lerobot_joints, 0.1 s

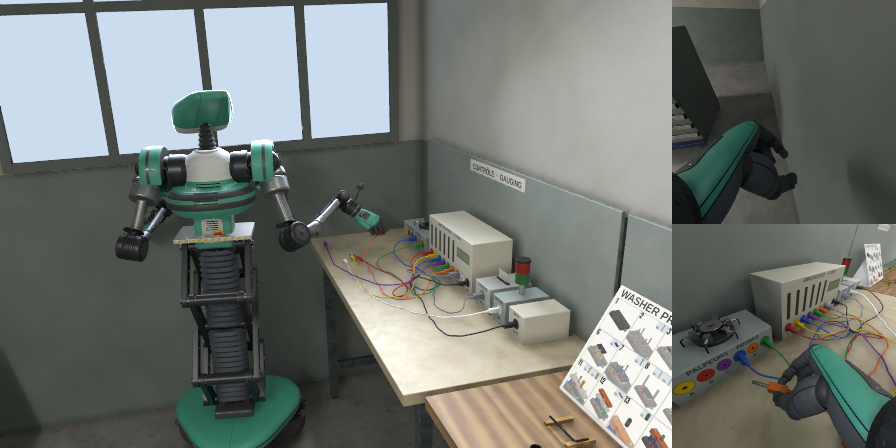R joints -31 12 51 122 -13 -86 115, 139 -658 101, 36 -46 -81, -79 -62 0, 2, tips 15 35 124, 16 58 125, 7 45 62, -10 42 56, -22 41 51. L joints -36 13 0 144 -37 -91 122, 282 364 100, 57 15 -81, 27 -96 2, 13, tips 15 -27 125, 15 -66 125, 6 -43 74, -10 -40 66, -22 -39 60. Torso joints 362. Base. Camera -2094 -369 850, 95 -4 -30, -6 -100 -5
{"right_j1.pos": -30.8, "right_j2.pos": 11.7, "right_j3.pos": 50.9, "right_j4.pos": 122.2, "right_j5.pos": -12.9, "right_j6.pos": -85.8, "right_j7.pos": 115.5, "right_grip.pos": 2, "right_thumb_x.pos": 15.3, "right_thumb_y.pos": 35.0, "right_thumb_z.pos": 124.0, "right_index_x.pos": 15.8, "right_index_y.pos": 57.8, "right_index_z.pos": 125.0, "right_middle_x.pos": 6.9, "right_middle_y.pos": 45.3, "right_middle_z.pos": 62.4, "right_ring_x.pos": -10.0, "right_ring_y.pos": 42.1, "right_ring_z.pos": 56.3, "right_little_x.pos": -21.7, "right_little_y.pos": 41.4, "right_little_z.pos": 51.4, "left_j1.pos": -36.2, "left_j2.pos": 12.8, "left_j3.pos": 0.2, "left_j4.pos": 143.8, "left_j5.pos": -37.0, "left_j6.pos": -90.7, "left_j7.pos": 122.0, "left_grip.pos": 13, "left_thumb_x.pos": 14.8, "left_thumb_y.pos": -27.3, "left_thumb_z.pos": 124.8, "left_index_x.pos": 15.1, "left_index_y.pos": -66.5, "left_index_z.pos": 125.4, "left_middle_x.pos": 6.5, "left_middle_y.pos": -43.4, "left_middle_z.pos": 74.0, "left_ring_x.pos": -10.0, "left_ring_y.pos": -40.4, "left_ring_z.pos": 65.7, "left_little_x.pos": -21.6, "left_little_y.pos": -39.2, "left_little_z.pos": 59.6, "t1.pos": 362.0, "forward.pos": 0.0, "left.pos": 0.0, "turn_left.pos": 0.0}

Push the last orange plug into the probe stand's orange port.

{"right_j1.pos": -24.7, "right_j2.pos": 14.6, "right_j3.pos": 51.5, "right_j4.pos": 116.9, "right_j5.pos": -17.1, "right_j6.pos": -92.6, "right_j7.pos": 118.8, "right_grip.pos": 1, "right_thumb_x.pos": 18.1, "right_thumb_y.pos": 58.6, "right_thumb_z.pos": 114.5, "right_index_x.pos": 20.7, "right_index_y.pos": 34.8, "right_index_z.pos": 114.6, "right_middle_x.pos": 6.9, "right_middle_y.pos": 45.3, "right_middle_z.pos": 62.3, "right_ring_x.pos": -10.5, "right_ring_y.pos": 41.7, "right_ring_z.pos": 56.8, "right_little_x.pos": -21.3, "right_little_y.pos": 41.4, "right_little_z.pos": 51.4, "left_j1.pos": -36.2, "left_j2.pos": 12.8, "left_j3.pos": 0.2, "left_j4.pos": 143.8, "left_j5.pos": -37.0, "left_j6.pos": -90.7, "left_j7.pos": 122.0, "left_grip.pos": 13, "left_thumb_x.pos": 15.0, "left_thumb_y.pos": -27.3, "left_thumb_z.pos": 124.3, "left_index_x.pos": 15.0, "left_index_y.pos": -66.4, "left_index_z.pos": 125.4, "left_middle_x.pos": 6.4, "left_middle_y.pos": -43.4, "left_middle_z.pos": 74.1, "left_ring_x.pos": -10.0, "left_ring_y.pos": -40.4, "left_ring_z.pos": 65.4, "left_little_x.pos": -21.3, "left_little_y.pos": -39.2, "left_little_z.pos": 59.3, "t1.pos": 361.8, "forward.pos": 0.0, "left.pos": -0.1, "turn_left.pos": 0.0}
